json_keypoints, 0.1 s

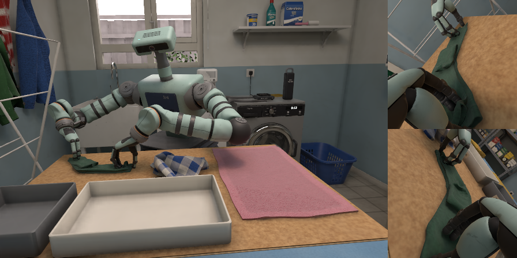R 548 -114 835, 3 8 -100, 38 92 9, 30, tips 12 8 105, 18 51 106, 3 51 105. L 523 117 834, 5 -7 -100, -54 84 -8, 33, tips 12 -7 104, 18 -52 106, 4 -53 105. Base. Camera 1062 724 1161, -83 -50 -25, -51 86 -2
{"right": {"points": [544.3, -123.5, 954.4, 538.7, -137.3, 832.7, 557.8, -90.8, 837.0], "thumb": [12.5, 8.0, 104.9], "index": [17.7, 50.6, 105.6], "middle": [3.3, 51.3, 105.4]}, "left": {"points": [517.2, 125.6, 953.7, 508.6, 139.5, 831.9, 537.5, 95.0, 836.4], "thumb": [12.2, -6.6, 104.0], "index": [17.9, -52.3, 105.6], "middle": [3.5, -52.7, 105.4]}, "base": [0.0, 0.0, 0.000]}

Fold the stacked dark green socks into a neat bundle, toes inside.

{"right": {"points": [544.6, -124.7, 951.0, 543.1, -127.0, 829.9, 555.6, -96.3, 833.8], "thumb": [12.3, 11.3, 104.9], "index": [17.7, 44.6, 105.6], "middle": [3.3, 46.3, 105.4]}, "left": {"points": [516.9, 126.9, 949.0, 514.1, 132.0, 827.8, 534.0, 101.9, 831.5], "thumb": [12.5, -10.3, 104.0], "index": [17.9, -46.3, 105.6], "middle": [3.5, -47.7, 105.4]}, "base": [0.1, 0.1, 0.000]}
